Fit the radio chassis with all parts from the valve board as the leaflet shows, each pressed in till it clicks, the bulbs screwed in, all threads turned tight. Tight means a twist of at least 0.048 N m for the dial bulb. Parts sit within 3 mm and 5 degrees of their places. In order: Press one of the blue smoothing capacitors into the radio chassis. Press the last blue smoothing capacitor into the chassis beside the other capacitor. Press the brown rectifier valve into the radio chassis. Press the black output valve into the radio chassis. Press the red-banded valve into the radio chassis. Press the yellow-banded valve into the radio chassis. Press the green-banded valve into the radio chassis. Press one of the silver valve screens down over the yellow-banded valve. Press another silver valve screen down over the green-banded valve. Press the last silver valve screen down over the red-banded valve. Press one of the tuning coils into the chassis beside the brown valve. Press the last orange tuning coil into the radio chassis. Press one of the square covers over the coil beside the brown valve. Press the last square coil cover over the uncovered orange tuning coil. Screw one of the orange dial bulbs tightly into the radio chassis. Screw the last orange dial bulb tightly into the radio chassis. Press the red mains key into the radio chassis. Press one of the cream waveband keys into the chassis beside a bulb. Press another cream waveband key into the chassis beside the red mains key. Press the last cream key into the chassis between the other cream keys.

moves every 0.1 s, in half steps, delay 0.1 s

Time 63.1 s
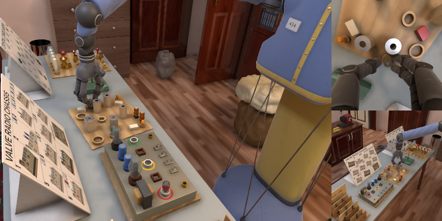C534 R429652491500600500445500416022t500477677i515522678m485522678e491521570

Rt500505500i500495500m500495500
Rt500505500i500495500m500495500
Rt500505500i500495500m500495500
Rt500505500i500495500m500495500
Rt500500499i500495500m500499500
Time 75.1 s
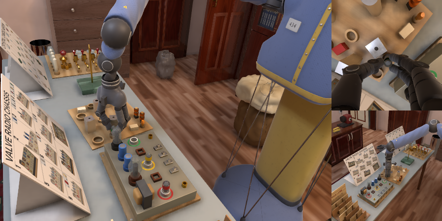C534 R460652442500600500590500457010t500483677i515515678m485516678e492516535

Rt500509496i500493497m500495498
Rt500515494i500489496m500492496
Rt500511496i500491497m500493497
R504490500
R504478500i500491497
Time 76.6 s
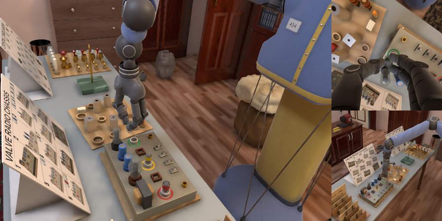C534 R480633424499600500578500437007t500485676i515514678m485515677e496508524

R511514491499502498500t500509496i500491496m500494497
Rm500494498
hold
hold
hold
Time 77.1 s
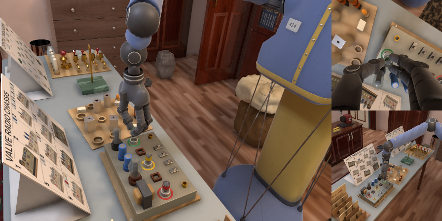C534 R482635423500600500577500436007t500485676i515514678m485515677e495510524

R501502502498500497500
R499506503498500492500
R499506503
R502504499499500498500
R503502498
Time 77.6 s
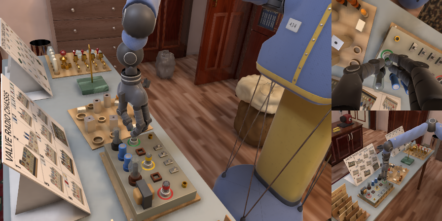C534 R481637423504600499577496436007t500485676i515514678m485515677e495512525

R502504499
R503504501
R503504501
R502502499
hold
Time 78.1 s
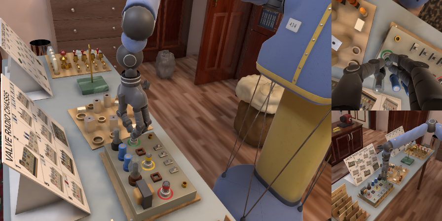C534 R481639423504600498576496436007t500485676i515514678m485515677e494513525

R504500500t500510496i500489496m500493497
Rt500512495i500488495m500492496
Rt500516493i500485494m500488495
R503508501496500498500t500526487i500477490m500481492
R501514502493500495500t500528485i500476488m500479491
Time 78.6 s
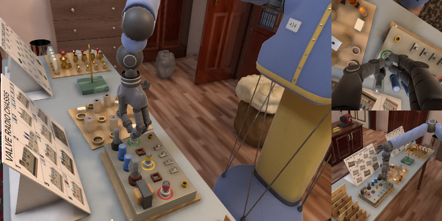C534 R481639423504600498576495436006t500485676i515514678m485514677e494514526

R501518502i500476488e494518510
R503520501e498514497
R503522498i500476489
R503524498
hold
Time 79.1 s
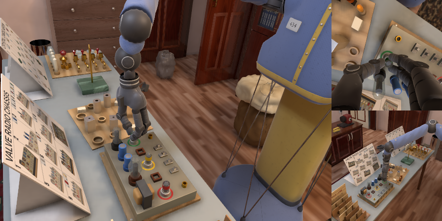C534 R481641423506600495576492436005t500486675i515514677m485514677e493516527

hold
R504510500
R504502500
R504498500
R504496500
